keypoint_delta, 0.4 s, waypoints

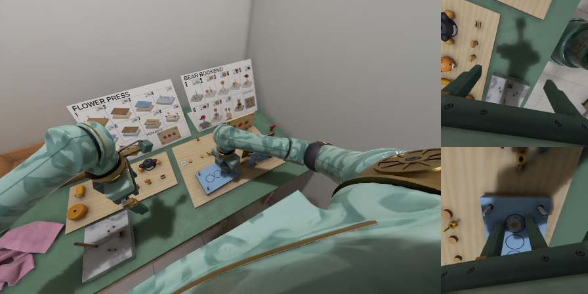R 21 572 326, 1 100 1, 72 0 -69, 38. L -236 407 156, 0 100 0, 55 0 -84, 110. Base. Camera 1441, 0 79 61, 100 0 0

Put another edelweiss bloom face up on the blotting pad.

R500482500500500501499500501 L500500500 B500500500
